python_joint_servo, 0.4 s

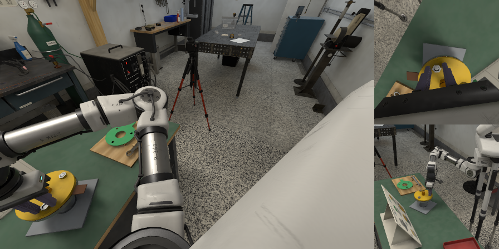R joints 32 103 -81 122 -75 91 -82, 585 203 133, 0 -1 -100, 13 99 0, 29. Torso joints 677. Base. Camera 237 -49 574, 59 -43 -68, -59 -81 0
arm.servo_j([0.558, 1.794, -1.417, 2.121, -1.302, 1.588, -1.431])
arm.gripper.move(0.029)
torso.move(0.677)
base.move(0.000, 0.000, 0.000)

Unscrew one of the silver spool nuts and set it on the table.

arm.servo_j([0.572, 1.881, -1.465, 2.120, -1.249, 1.502, -0.499])
